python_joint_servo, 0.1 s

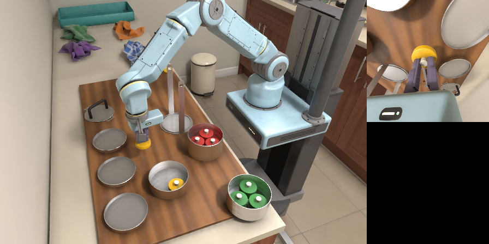R joints -6 46 16 81 -32 64 91, 636 158 945, 0 0 -100, 99 13 0, 14. Torso joints 527. Base. Camera 730 831 1544, -27 -74 -62, -94 34 0
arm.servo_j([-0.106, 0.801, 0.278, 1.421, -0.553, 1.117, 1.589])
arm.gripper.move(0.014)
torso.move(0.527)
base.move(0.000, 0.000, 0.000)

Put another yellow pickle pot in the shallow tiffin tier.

arm.servo_j([-0.186, 0.826, 0.295, 1.358, -0.582, 1.167, 1.658])
arm.gripper.move(0.000)
